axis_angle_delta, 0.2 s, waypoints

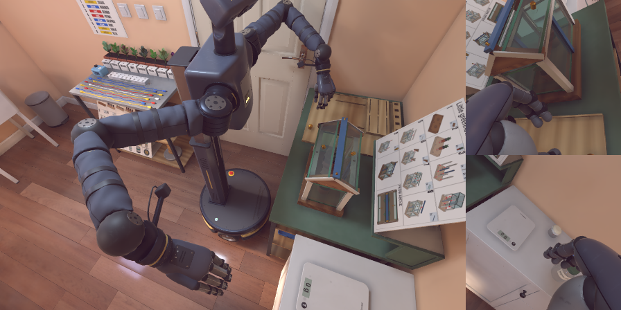R 160 -620 358, 0 0 -100, 100 0 0, 96, tips 15 -12 123, 21 106 124, 4 106 125, -13 107 122, -28 104 102. L 416 216 196, -1 0 -100, -39 92 0, 34, tips 15 -22 124, 24 -71 125, 6 -72 125, -10 -40 66, -21 -39 60. Base. Camera 299 -697 913, -22 57 -79, 96 27 -8

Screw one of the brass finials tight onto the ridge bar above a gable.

right position: 0.0 -0.1 0.0; thumb: 0.0 0.0 0.0; index: 0.0 0.0 0.0; ring: 0.0 0.0 0.0
left position: -0.3 1.2 -5.2; rotation: 0.06 -0.02 -1.00 8.0; gripper: 3.4; thumb: 0.0 -0.1 0.0; index: 0.0 0.1 0.0; middle: 0.0 0.0 0.0; ring: 0.0 0.0 0.0; little: 0.0 0.0 0.0
base: 0.0 0.0 0.0
